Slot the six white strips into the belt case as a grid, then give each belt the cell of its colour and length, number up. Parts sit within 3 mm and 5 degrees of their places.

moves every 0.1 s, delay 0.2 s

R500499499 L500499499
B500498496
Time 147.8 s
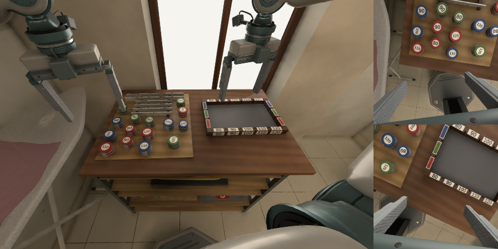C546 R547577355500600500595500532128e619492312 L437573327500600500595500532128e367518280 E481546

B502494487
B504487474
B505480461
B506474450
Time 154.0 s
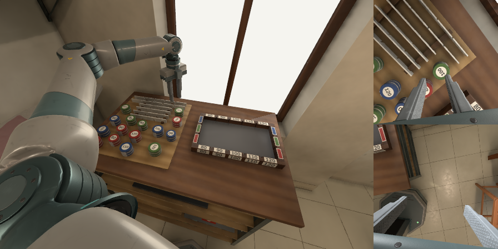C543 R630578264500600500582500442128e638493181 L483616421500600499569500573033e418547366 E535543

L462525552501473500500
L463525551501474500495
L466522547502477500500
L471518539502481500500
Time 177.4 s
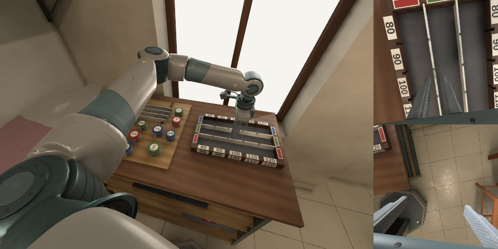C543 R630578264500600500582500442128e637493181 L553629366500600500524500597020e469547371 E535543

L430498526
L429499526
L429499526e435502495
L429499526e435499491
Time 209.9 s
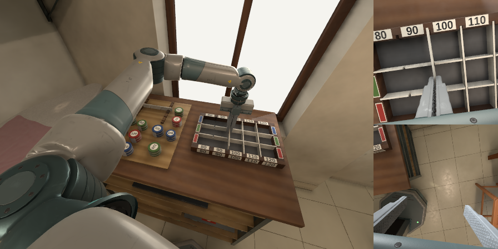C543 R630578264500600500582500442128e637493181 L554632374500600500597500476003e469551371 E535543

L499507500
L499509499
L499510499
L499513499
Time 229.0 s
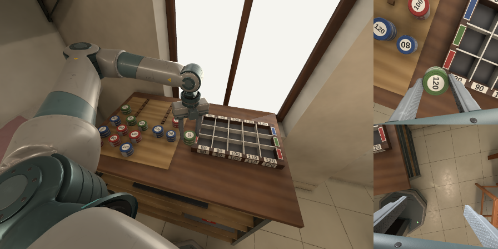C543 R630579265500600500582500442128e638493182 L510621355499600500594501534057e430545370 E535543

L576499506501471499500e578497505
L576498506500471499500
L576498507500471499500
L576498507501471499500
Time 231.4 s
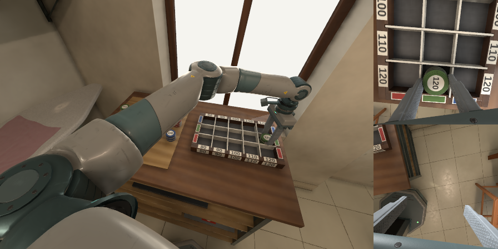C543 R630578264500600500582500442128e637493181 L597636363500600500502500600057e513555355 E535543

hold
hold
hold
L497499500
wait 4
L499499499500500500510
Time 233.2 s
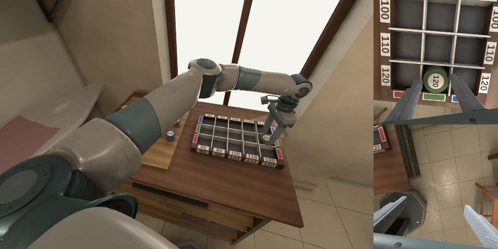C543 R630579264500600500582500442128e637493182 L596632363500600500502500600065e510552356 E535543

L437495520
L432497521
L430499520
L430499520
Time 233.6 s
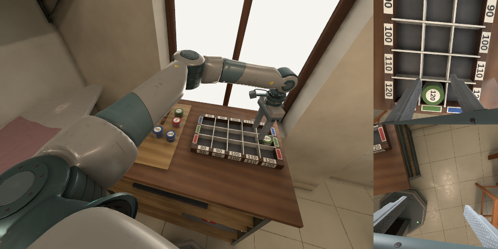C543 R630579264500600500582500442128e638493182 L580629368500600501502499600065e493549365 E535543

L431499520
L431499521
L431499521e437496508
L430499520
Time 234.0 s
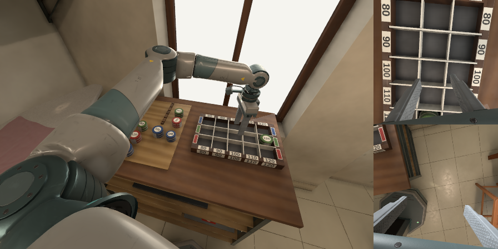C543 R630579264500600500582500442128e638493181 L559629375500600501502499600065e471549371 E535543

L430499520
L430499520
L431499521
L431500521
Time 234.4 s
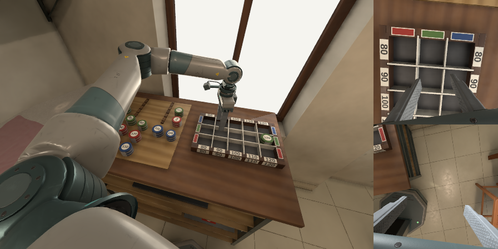C543 R630578264500600500582500442128e638493181 L537627382500600501502499600065e450546372 E535544

L431500520
L431499520e444500489
L431499520
L431499520
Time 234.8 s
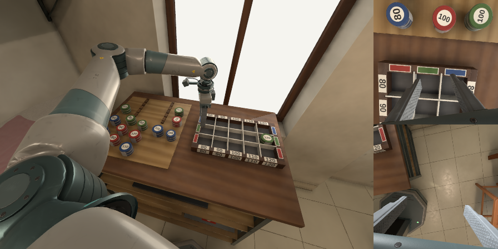C543 R630578264500600500582500442128e638493181 L516627389500600500502500600065e431547370 E535543

L436500519
L446501516
L461502512
L477501506
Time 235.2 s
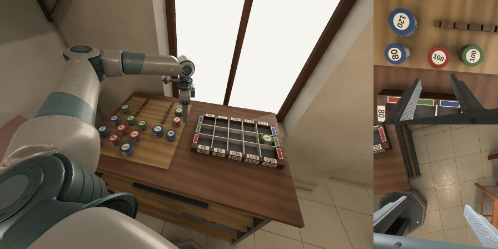C543 R630578264500600500582500442128e638493181 L495628396500600500502500600065e414549365 E535543

hold
L497499500
hold
hold
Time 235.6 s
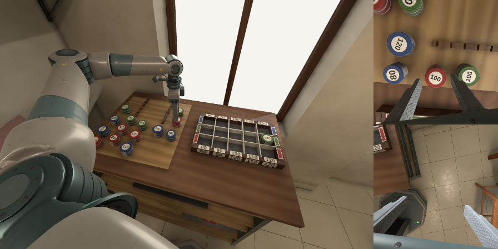C543 R630578265500600500582500442128e638493181 L487629398500600500502500600065e410549363 E535543

hold
hold
L501499499
hold
L501499498
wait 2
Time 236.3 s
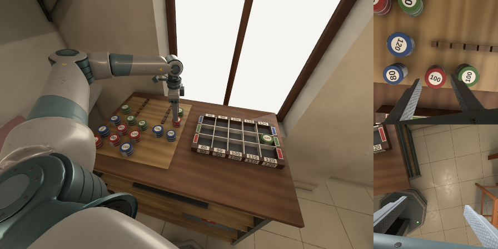C543 R630578264500600500582500442128e638493181 L487629398500600500502500600065e410549363 E535543

L500499499
hold
L500500499
L500507499
L500514499
L500520499
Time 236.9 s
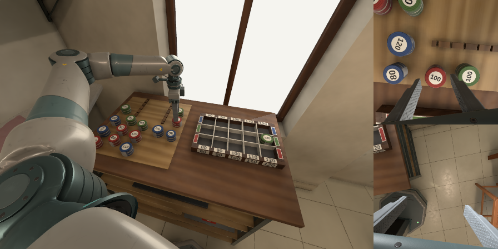C543 R630578264500600500582500442128e638493181 L487629398500600500502500600065e410550363 E535543

L500521499
L499516499
L499510499
L499505499
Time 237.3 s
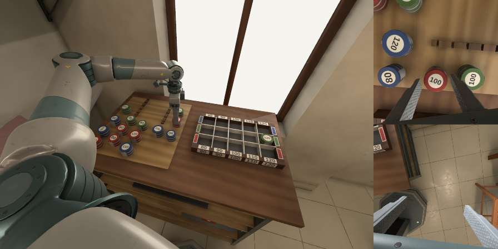C543 R630578264500600500582500442128e638493181 L487635398500600500502500600065e411552364 E535543

hold
hold
hold
L500499499500500500481
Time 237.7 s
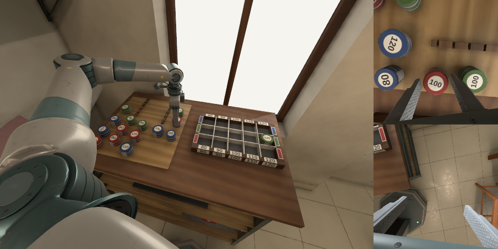C543 R630578264500600500582500442128e638493181 L487637398500600500502500600065e411553364 E535543

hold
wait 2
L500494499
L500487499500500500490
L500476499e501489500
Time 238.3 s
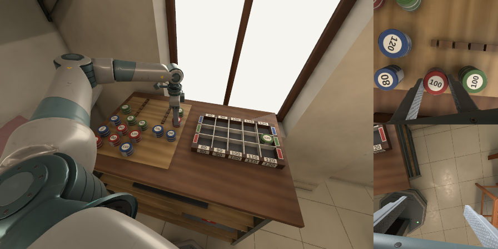C543 R630578264500600500582500442128e638493181 L487637398500600500502500600053e411553364 E535543

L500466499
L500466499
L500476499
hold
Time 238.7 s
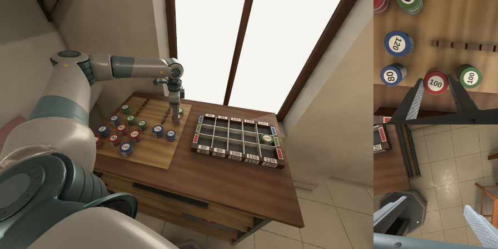C543 R630578264500600500582500442128e638493181 L487629398500600500502500600054e410549363 E535543

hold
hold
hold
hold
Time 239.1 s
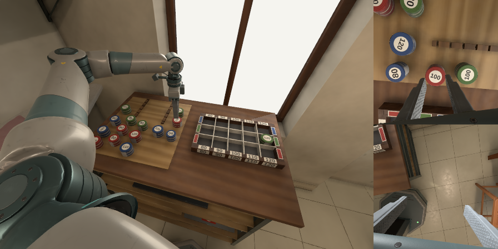C543 R630578264500600500582500442128e638493181 L487626398500600500502500600043e410548363 E535543

hold
L500499499500500500524
hold
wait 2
L499501499
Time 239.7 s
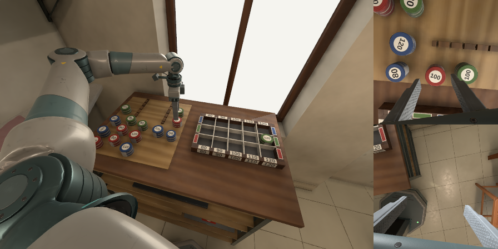C543 R630578264500600500582500442128e638493181 L487626398500600500502500600067e410548363 E535543

L500510498
L500519498
L500525498
L500525499
L500521499
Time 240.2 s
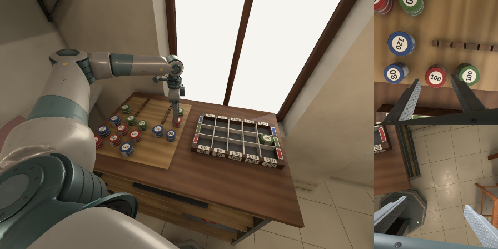C543 R630578265500600500582500442128e638493181 L488631398500600500502500600067e411550364 E535543

L500514499
L500508499
hold
hold
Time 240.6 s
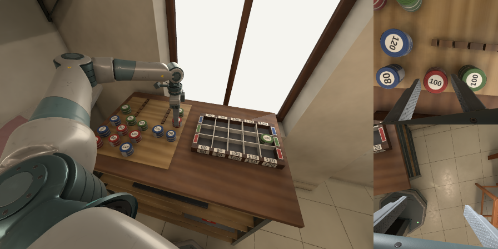C543 R630578264500600500582500442128e638493181 L488637398500600500502500600067e411552364 E535543

L499499499500500499479
hold
hold
hold
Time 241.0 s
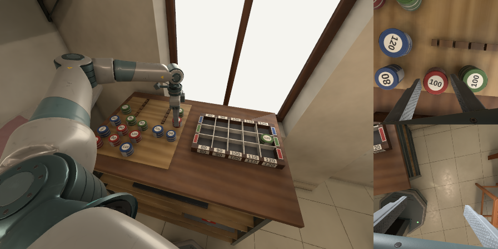C543 R630578264500600500582500442128e638493181 L487637398500600500502500600053e411553364 E535543

hold
L500494499
L500486499500500500490
L500475499
L500466499
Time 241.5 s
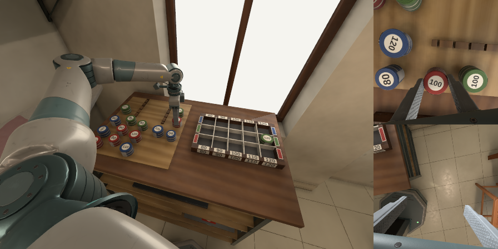C543 R630578264500600500582500442128e638493181 L487636398500600500502500600053e411552363 E535543

L500468499
L500477499
hold
hold
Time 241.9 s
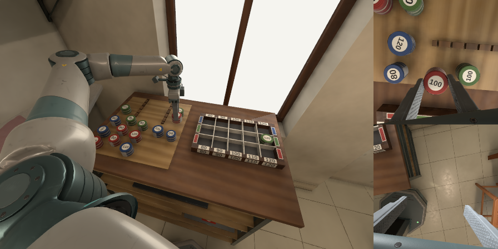C543 R630578264500600500582500442128e638493182 L488627398501600500502500600053e410549363 E535543

hold
L502498498501501500500
L513492491501506501500e510493504
L527485483501513501500e520491508
L543482473500521501500e532488512
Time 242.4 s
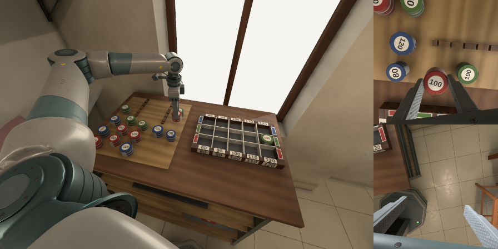C543 R630578264500600500582500442128e638493181 L488626397500600500502500600053e410549363 E535543

L554484466500527500500e540489514
L560490462500531500500
L563494460500533500500
L563497459499533500500
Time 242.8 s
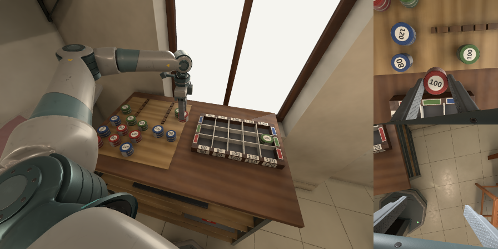C543 R630578264500600500582500442128e638493182 L501621390500600501524500597053e421545367 E535543

L563498459499533500500
L563499459499533499500e560496509
L564499460500533499500
L564499460500533499500
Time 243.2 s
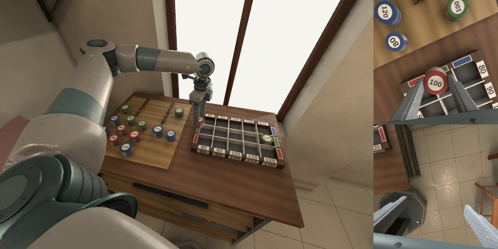C543 R630578264500600500582500442128e638493181 L521620377499600500557500582053e439544371 E535543

L564498460500533500500
L563499460500533500500
L561500461500533500500
L549504468500529499500
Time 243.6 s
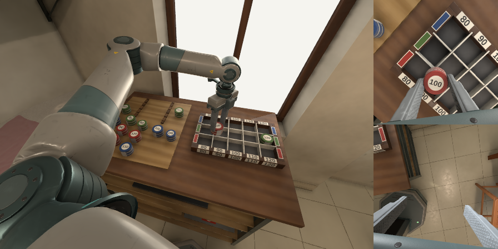C543 R630578264500600500582500442128e638493181 L541620365499600500583500556053e460543372 E535543

L535509477500524499500e539507495
L518519487500516499500e523510497
L508528494
L501534498
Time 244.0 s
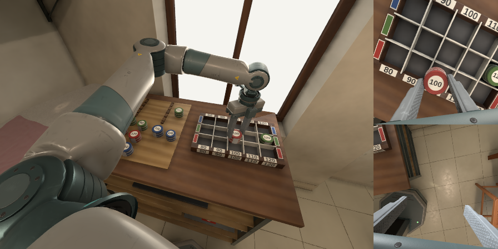C543 R630578264500600500582500442128e637493181 L556622355499600501596501527053e474545370 E535543

L499534500
L499528500
L499518500
L499509499
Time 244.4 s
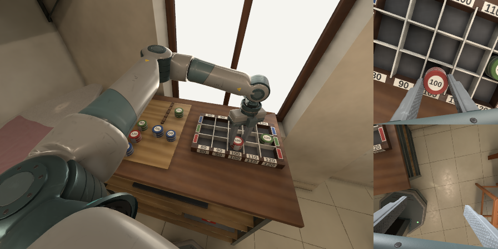C543 R630578264500600500582500442128e638493181 L558632354500600500597500523053e476551370 E535543

hold
hold
hold
hold
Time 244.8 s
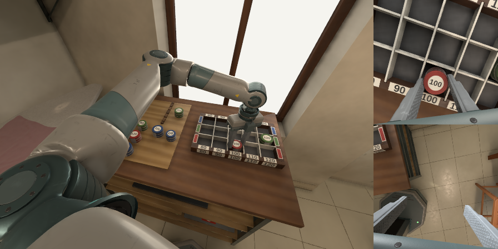C543 R630578264500600500582500442128e638493181 L558636354500600500597500523053e476552370 E535543

hold
L498500500
hold
hold
L498500500500500500510
L498500500500500500509
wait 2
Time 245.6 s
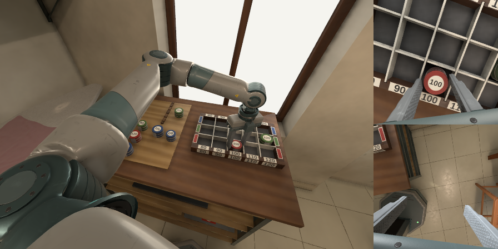C543 R630578264500600500582500442128e638493181 L558636354500600500597500523062e476552370 E535543

L499492500
L499480500
L491473502
L477474505500500500503
L459482510500500500505
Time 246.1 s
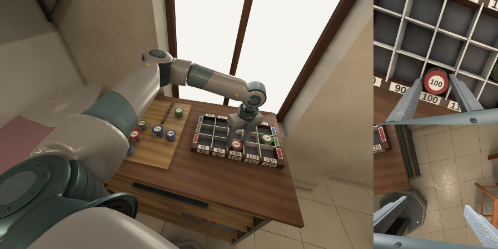C543 R630578264500600500582500442128e638493181 L558633354500600500597500523062e475550370 E535543

L443490515
L433495518500501500503e435495504
L428498519
L427499518
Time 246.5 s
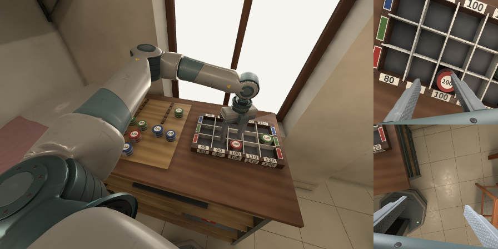C543 R630578264500600500582500442128e637493181 L545628358500600501597500523070e459548372 E535543

L426499518
L426499519
L426500519500501501500e429502486
L427500519
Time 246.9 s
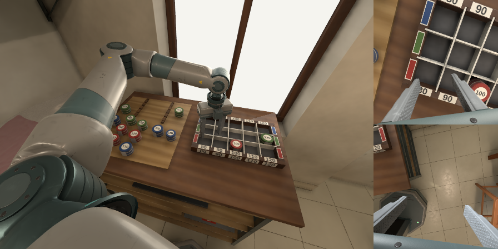C543 R630578264500600500582500442128e638493181 L523627364500600501598499522070e435547371 E535543

L427500519
L427500518
L427500518500501500500
L427499519
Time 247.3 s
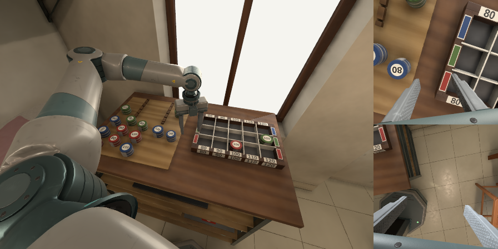C543 R630579264500600500582500442128e638493182 L500629370500600501598500521070e413550364 E535543

L426499519
L432500517
L442501514
L458502510500501501500
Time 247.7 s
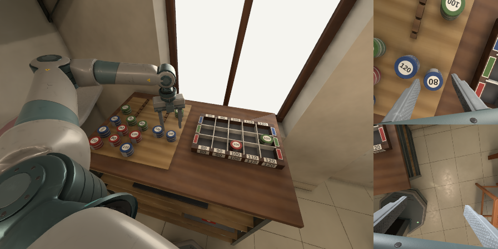C543 R630579265500600500582500442128e638493182 L477629377501600500598499520070e392553353 E535543

L476501506
hold
hold
hold
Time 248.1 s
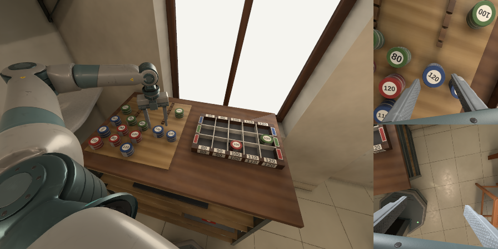C543 R630579265500600500582500442128e639493182 L464629380500600500598500519070e385554348 E535543

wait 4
L501498498
hold
hold
hold
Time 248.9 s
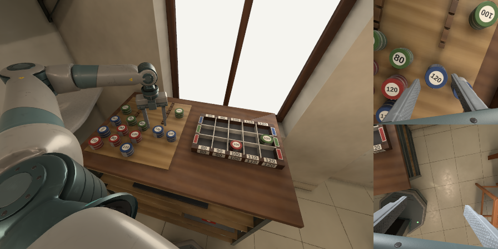C543 R630579265500600500582500442128e638493182 L464629380500600500598500519070e385554348 E535543

hold
L500507499
L500515500
L500521499
L500521499
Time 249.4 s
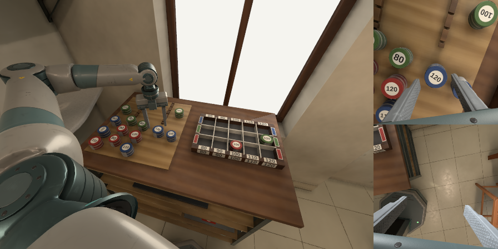C543 R630579265500600500582500442128e638493182 L464630380500600500598500519070e386554348 E535543

L500516499
L500511499
hold
hold
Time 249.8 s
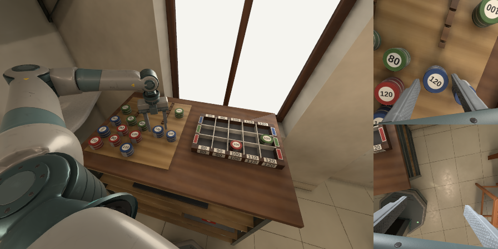C543 R630579265500600500582500442128e638493182 L464637380500600500598500519070e386556349 E535543

hold
L500499499500499500479
hold
hold
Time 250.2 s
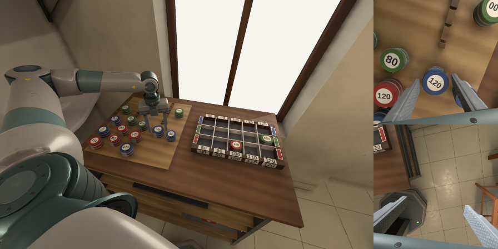C543 R630579265500600500582500442128e638493182 L464638380500600500598500519068e386556349 E535543

hold
L500498499
L499491499500500500490
L499482499
Re499500502 L500471499e499491499
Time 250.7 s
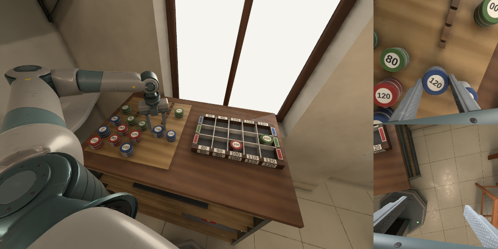C543 R630579265500600500582500442128e638493182 L464637380500600500598500520057e386556349 E535543

L500464499
L500470499
hold
hold
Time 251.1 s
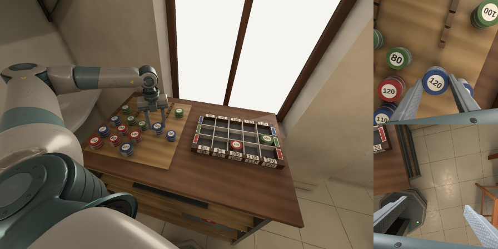C543 R630579265500600500582500442128e638493182 L464629380500600500598500520056e385553348 E535543

hold
hold
L515491499
L531485499500499500500
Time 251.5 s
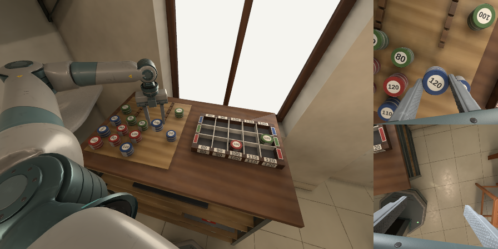C543 R630578265500600500582500442128e638493182 L464626380500600500598500520056e386552348 E535543

L550481499500497500500
L562484499500496500500e552485534
L569489499501495499500
L572494499501495499500
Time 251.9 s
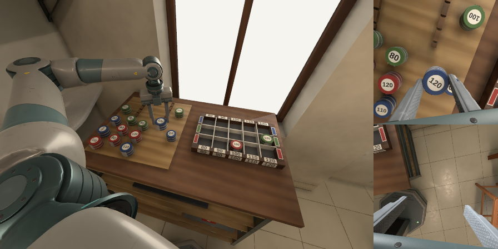C543 R630578265500600500582500442128e638493182 L474622381500600500598501522056e396550355 E535543

L572497499501495499500
L572498499500495499500
L573499499500495499500
L573499499500495499500
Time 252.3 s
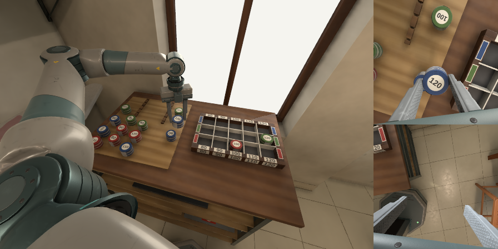C543 R630578265500600500582500442128e638492182 L496620381500600500596500527056e415546365 E535543

L573499499500495500500e574495517
L572499498500495500500e574496513
L572498499501495500500e575496509
L572498499501495499500e574499505
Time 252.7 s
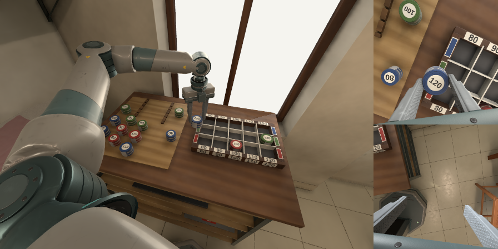C543 R630578264500600500582500442128e638492181 L519620380500600499595500532056e438545371 E535543

L572498499501495499500e573500501
L572499499501494499500e573501497
L572499499501495499500e573501493
L572499499501495499500
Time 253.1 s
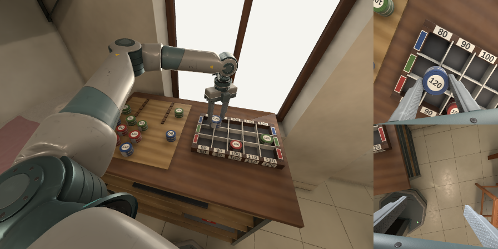C543 R630578264500600500582500442128e637493181 L542620380499600500593501538056e461544372 E535543

L572499500501495499500
L572499500501495499500
L572498500501495499500
L572498500501495499500
